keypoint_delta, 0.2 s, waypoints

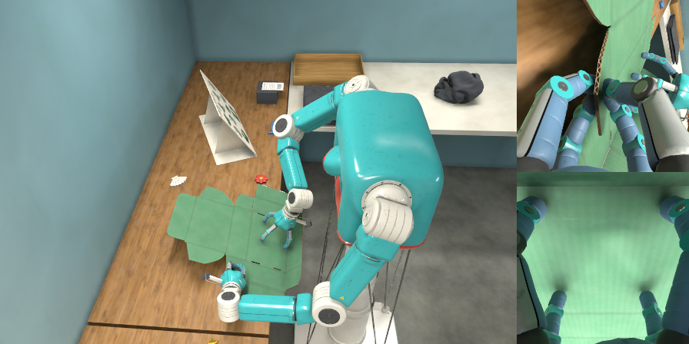R 14 1262 1044, -43 90 4, -70 -30 -65, 115, tips 0 -64 123, 65 0 123, 0 64 123, -64 0 123. L -127 1210 855, 0 40 91, -35 -86 38, 0, tips 0 5 121, 9 0 122, 0 -8 122, -8 0 123. Base. Camera 2102, -3 67 74, 100 4 0

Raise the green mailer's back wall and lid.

R499503501494498498501499504t500500500i499500500m500500500r500500500 L508471512499536484496526483t500479484i468500472m500531472r536500466 B500500500
